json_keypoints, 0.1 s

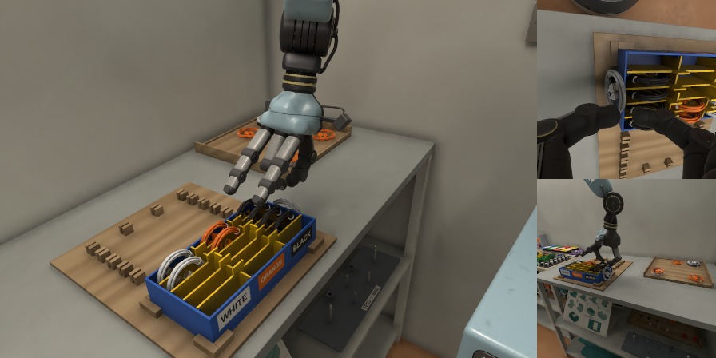R 553 10 973, -3 27 -96, -11 96 27, 13, tips 0 -19 157, 30 125 157, 0 17 160, -30 125 157. Base. Camera 136 476 1339, 62 -62 -49, -73 -68 -5
{"arm": {"points": [556.7, -22.1, 1088.7, 555.3, -5.9, 968.7, 551.6, 25.8, 977.6], "thumb": [0.0, -19.4, 157.5], "index": [30.3, 124.6, 157.2], "middle": [0.0, 17.0, 160.2], "ring": [-30.3, 124.7, 156.6]}, "base": [0.0, 0.0, 0.000]}

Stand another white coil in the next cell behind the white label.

{"arm": {"points": [556.4, -22.8, 1088.5, 555.3, -6.2, 968.5, 551.5, 25.6, 977.5], "thumb": [0.0, -19.1, 158.1], "index": [30.3, 123.9, 157.7], "middle": [0.0, 16.4, 160.1], "ring": [-30.3, 124.8, 156.6]}}
